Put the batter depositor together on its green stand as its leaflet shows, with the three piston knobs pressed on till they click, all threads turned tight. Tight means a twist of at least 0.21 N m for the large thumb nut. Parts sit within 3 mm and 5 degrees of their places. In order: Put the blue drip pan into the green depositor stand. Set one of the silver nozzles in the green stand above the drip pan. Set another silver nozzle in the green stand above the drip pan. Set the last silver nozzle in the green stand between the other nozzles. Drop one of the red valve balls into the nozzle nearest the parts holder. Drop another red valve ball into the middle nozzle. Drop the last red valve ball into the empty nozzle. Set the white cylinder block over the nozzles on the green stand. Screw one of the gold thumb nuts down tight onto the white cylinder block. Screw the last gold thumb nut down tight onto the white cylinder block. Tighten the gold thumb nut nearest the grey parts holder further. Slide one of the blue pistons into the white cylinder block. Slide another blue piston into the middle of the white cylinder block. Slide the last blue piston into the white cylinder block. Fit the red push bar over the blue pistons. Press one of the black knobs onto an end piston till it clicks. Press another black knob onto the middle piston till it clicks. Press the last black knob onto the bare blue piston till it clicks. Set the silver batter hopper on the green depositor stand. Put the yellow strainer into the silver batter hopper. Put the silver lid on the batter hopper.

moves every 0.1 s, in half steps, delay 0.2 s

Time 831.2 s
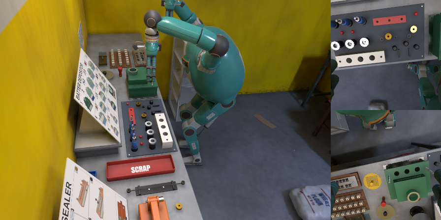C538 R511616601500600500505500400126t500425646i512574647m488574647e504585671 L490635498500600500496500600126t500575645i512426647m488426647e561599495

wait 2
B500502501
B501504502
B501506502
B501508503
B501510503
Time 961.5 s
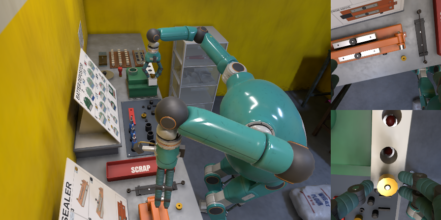C538 R490673553500600499594500533032t500475646i512524647m488524647e557623586 L507635352500600500507500600126t500575645i512426647m488426647e577599341

Rt500506500i500495500m500495500
R500500500500502500500t500506500i500495500m500495500
R500500500500506500500t500501500i500495500m500499500
R500502500500508500500t500504498i500498499m500497499
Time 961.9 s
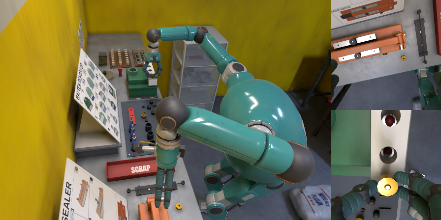C538 R490673553500600499595500532021t500481646i512519647m488520647e557623586 L507635352500600500507500600126t500575645i512426647m488426647e577599341

R500502500500516500500t500509496i500495497m500493497
R500500500500530500500t500514494i500491496m500490496
R500500500500564500500t500514495m500489497
R500500500501598501500m500490497
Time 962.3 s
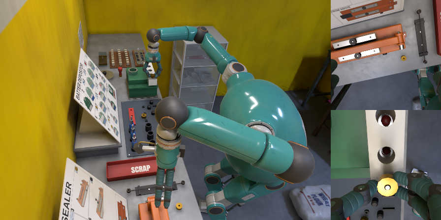C538 R490674553500600499598500518019t500482645i512517646m488519646e557624586 L507635352500600500507500600126t500575645i512426647m488426647e577599341

R500500500501612501500t500513495i500491497e506492500
R501500501500616500500
R501500499500618500500
R501500499501618501500e503496500
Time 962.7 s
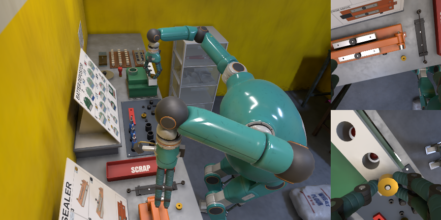C538 R490674553500600499582500443018t500483645i512517646m488519647e557623586 L507635352500600500507500600126t500575645i512426647m488426647e577599341

R501500499501618501500
R501500499501618501500e504490499
R500500497499618501500
R500500497499616501500
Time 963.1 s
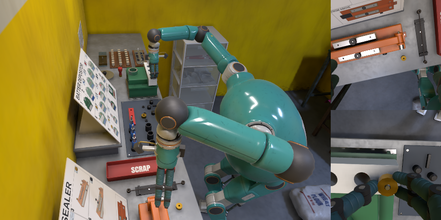C538 R491674553499600500508500400018t500483645i512517646m488518646e558621586 L507635352500600500507500600126t500575645i512426647m488426647e577599341

R500500497501616501500
R500500497501618501500e500492497
R499500496500618500500
R497500497500618500500
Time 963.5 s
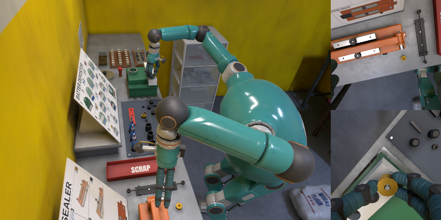C538 R491674553499600501429500430018t500483645i512517646m488518646e559620586 L507635352500600500507500600126t500575645i512426647m488426647e577599341

R497500497501618501500e499492496
R497500497501618501500
R497500497501616501500
R496500498501618501500e500492497
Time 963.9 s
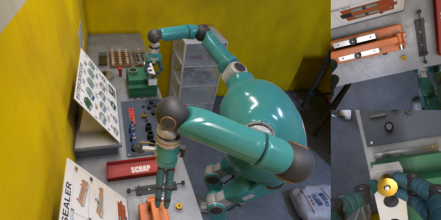C538 R491674553500600501401500510018t500482645i512517646m488518646e558619586 L507636352500600500507500600126t500575645i512426647m488426647e577599341

R496500498500618503500
R497500500500618503500
R497500500500618500500e500494497
R497500500500618500500
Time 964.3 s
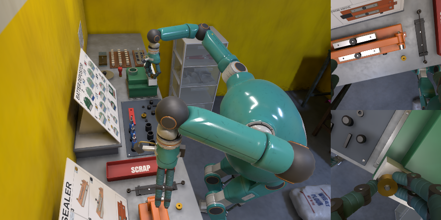C538 R491674552500600501444500583018t500483645i512517646m488518646e558618585 L507635352500600500507500600126t500575645i512426647m488426647e577599341

R497500500501616501500
R497500500501616501500e500494497
R497500500501618501500
R499500501500610500500
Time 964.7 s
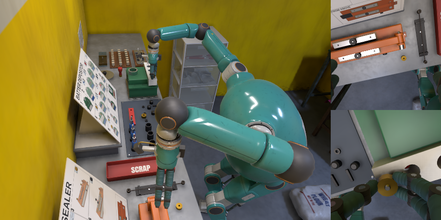C538 R491674552501600500528500596018t500483645i512517646m488518646e558617585 L507635352500600500507500600126t500575645i512426647m488426647e577599341

R499500501500568500500e500492497
R500500500500526500500
R500500500
hold
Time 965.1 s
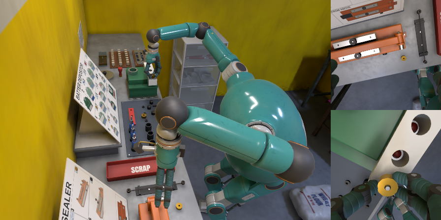C538 R490674552501600499573500569018t500483645i512517646m488518647e558616584 L507635352500600500507500600126t500575645i512426647m488426647e577599341

Rt500510496i500494498m500492497
R500500500500498500500t500503499i500498499m500497499
R500500500500496500500t500499500i500501500m500501500
R500500500500488500500t500498500i500502500m500502500
R500500500500472500500t500497500i500503500m500503500
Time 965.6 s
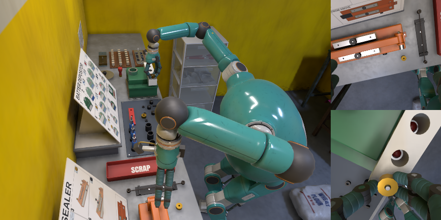C538 R490674552501600499571500570021t500481646i512518646m488520647e558616584 L507635352500600500507500600126t500575645i512426647m488426647e577599341

R501500499500436500500t500496500i500504500m500504500
R501500499500402500500t500494500i500505500m500505500
R501500499500386500500m500503500e499506501
R500500500499382499500m500501500
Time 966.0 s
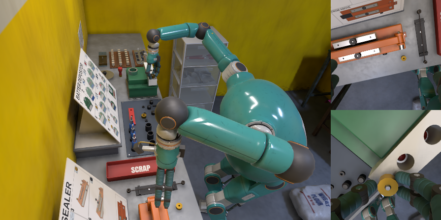C538 R490674552500600500534500594029t500477646i512522646m488523647e558617585 L507635352500600500507500600126t500575645i512426647m488426647e577599341

R500500500499380499500
R501500501500382500500e501502501
R503500500500382500500
R501498499500382500500
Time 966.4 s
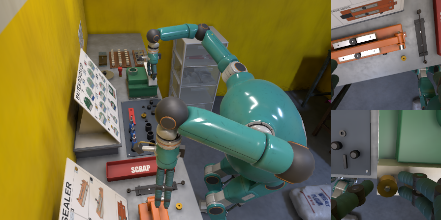C538 R491674552500600501440500580033t500474646i512524646m488525647e558618585 L507636352500600500507500600126t500575645i512426647m488426647e577599341

R501502501500382500500e500506503
R500502503499382499500
R500500503500382497500
R500500503500382500500e501502501
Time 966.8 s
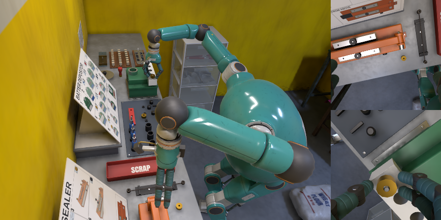C538 R491674553500600501400500504033t500474646i512524646m488525647e558619586 L507635352500600500507500600126t500575645i512426647m488426647e577599341

R500500500500382500500
R500498500499382499500
R499500501499382499500
R499500501500382500500e501502501
